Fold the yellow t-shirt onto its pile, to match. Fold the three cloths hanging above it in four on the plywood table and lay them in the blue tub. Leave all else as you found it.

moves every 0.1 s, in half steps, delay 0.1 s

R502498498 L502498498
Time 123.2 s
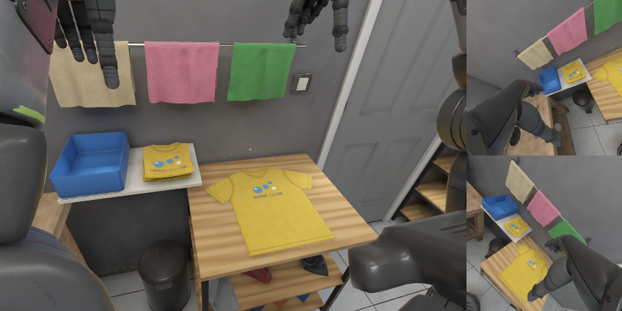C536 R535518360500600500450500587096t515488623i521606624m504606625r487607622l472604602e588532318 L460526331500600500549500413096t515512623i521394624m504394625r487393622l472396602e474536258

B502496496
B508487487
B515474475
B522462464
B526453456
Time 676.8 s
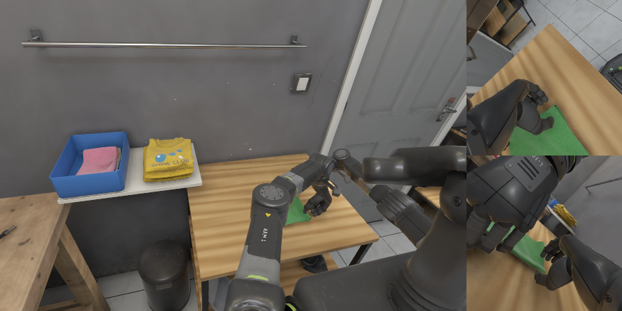C536 R580676441455589498413456479034t515522624i521572625m504572625r488572621l472574610e638635377 L587677407460591489412458478034t515478624i521429625m504428626r487428622l472427609e531616354

R499496496
L497498495
hold
hold
hold
R511484496500502498500 L498484498501496496500
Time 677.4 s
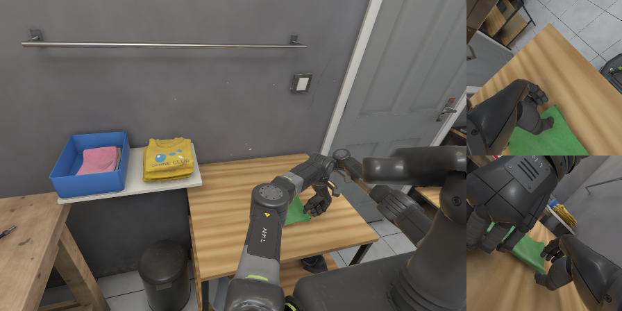C536 R580676441455589498413456479034t515522624i521572625m504572625r488572621l472574610e638635377 L587677407460591489412458478034t515478624i521429625m504428626r487428622l472427609e530616354

R523468496501506496500 L496470499503490492500
R539450497499510494500 L494452501504484487500
R549440497499514494500 L492442501505478485500
R556434496499518494500 L489438504507476483500
R556436494499520494500 L489444504507474483500
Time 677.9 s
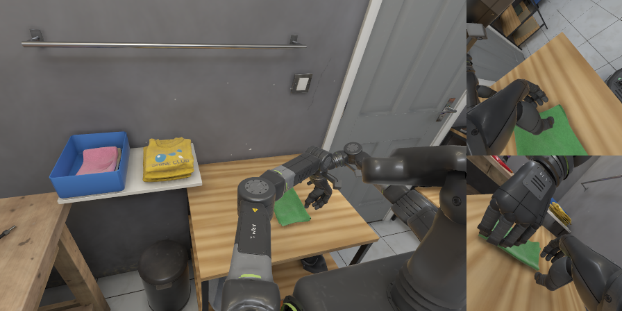C536 R589666441459591501410459487034t515522624i521572625m504572625r488572621l472574610e648634374 L586667408470595488412468465034t515478624i521429625m504428626r487428622l472427609e522613356

R550442491497520495500 L489456506507472485500
R545446488497520495500 L488468508506470487500
R541452485497520495500 L486482510508470489500e465490500
R537456484498522498500 L484492507508470489500e465492500
R534460482498524498500e555482467 L480496509508470489500
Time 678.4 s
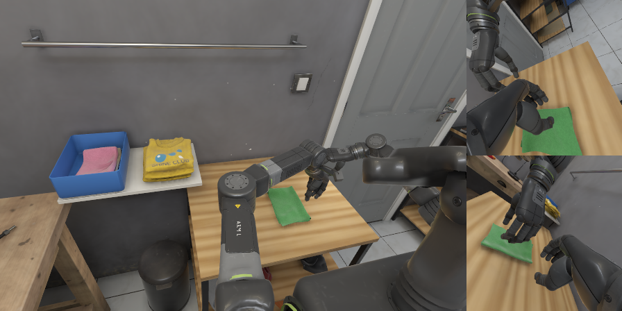C536 R602652439464593506407464505034t515522624i521572625m504572625r488572621l472574610e664630367 L584659411485598489421481442034t515478624i521429625m504428626r487428622l472427609e509609357

R532462479498524498500e553478465 L476498510508470491500
R533462477496524499500 L474498511507470493500
R531466475496526499500 L471498513507470493500
R527470474498526500500 L467498512507470493500
R525474472498526500500 L463498514507468495500
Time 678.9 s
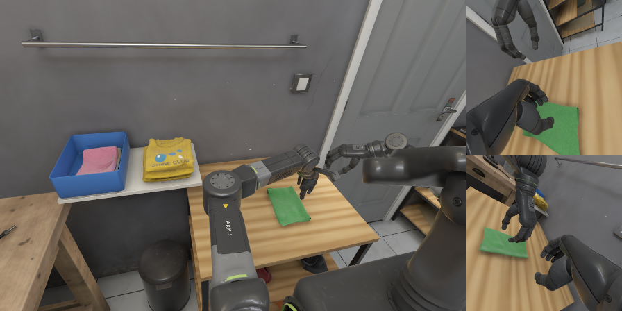C536 R611643434468594512410465527034t515522624i521572625m504572625r488572621l472574610e678625358 L578659414495600493439491421034t515478624i521429625m504428626r487428622l472427609e500608356

R521476471498526500500 L463498514505468497500
R518480471498526500500 L463498514505470497500
R513486472498522500500 L467498512504474499500
R506492479498516502500 L476498508504482499500
R502496488 L485498503502490500500
